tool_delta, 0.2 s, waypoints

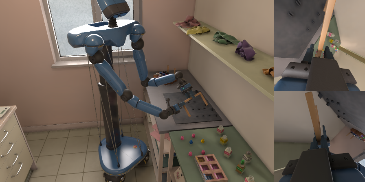R 356 909 1356, 76 0 65, -46 71 54, 13. L 449 909 1437, 46 70 -54, 46 -71 -53, 38. Base. Camera 1947, -1 50 87, 100 2 0

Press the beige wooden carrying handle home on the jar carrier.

R500500500500500500487 L500500500500500500462
